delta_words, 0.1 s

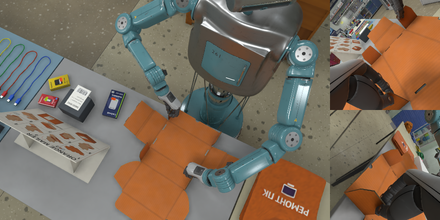R 13 1263 511, -14 97 -21, 82 -1 -57, 0, tips 15 39 124, 21 50 125, 6 51 124. L 109 1262 224, -5 100 -6, 86 1 -52, 0, tips 14 -40 123, 21 -51 124, 1 -52 125. Base. Camera 2170, -1 92 38, 100 1 0

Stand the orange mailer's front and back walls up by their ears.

R left 10 down 8 near 10 tipaway 6 tipright 4t505533483i498476487m500490495 L right 8 down 11 away 9 tipnear 6 tipleft 3 open 1t504468483i498519490m504513493 B500500500
